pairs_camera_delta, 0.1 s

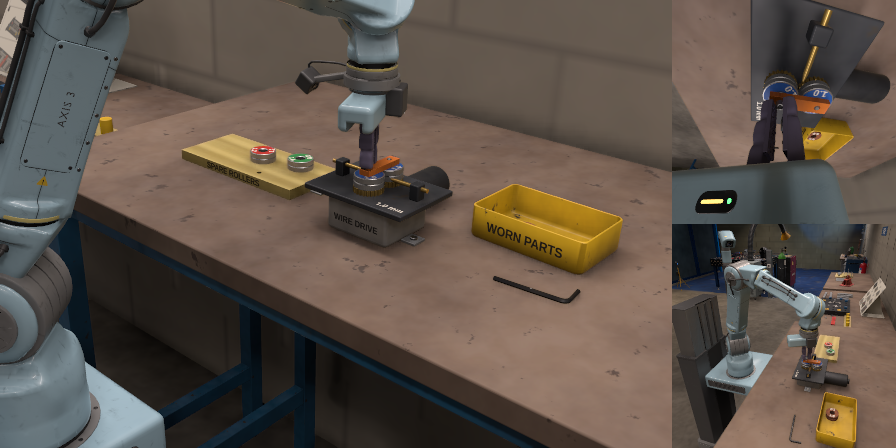R 43 -89 1058, -1 90 43, 29 -41 87, 9. Camera 478, 2 -90 -43

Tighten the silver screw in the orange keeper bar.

position x=+3 y=+1 z=-2 rotation rx=-0.4 ry=+23.1 rz=+10.8 grip=-9
